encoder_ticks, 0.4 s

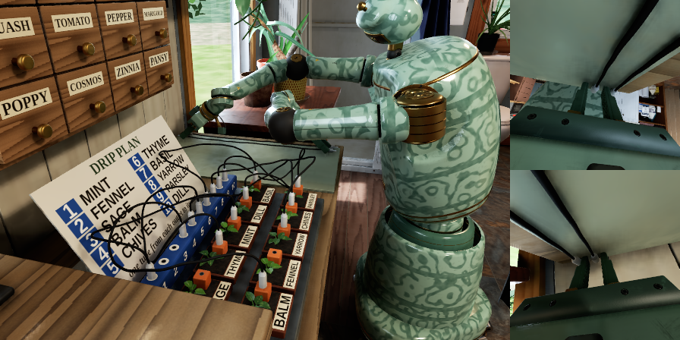R joints 119 6 -125 47 -119 45 -124, 870 -130 -6, 73 -5 -68, 7 100 1, 21. L joints 103 -5 -93 82 -92 116 42, 354 -84 -6, -73 9 -68, -13 -99 1, 25. Torso joints 88. Base. Camera 381 1068 463, 17 -88 -44, -98 -18 -1
3403,2121,625,2588,698,2561,632,21,3225,1985,993,2978,1001,3373,2522,25,88,0,0,2048

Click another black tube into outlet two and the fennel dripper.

3401,2121,626,2586,700,2560,630,21,3222,1986,993,2982,1000,3370,2525,25,88,0,0,2048
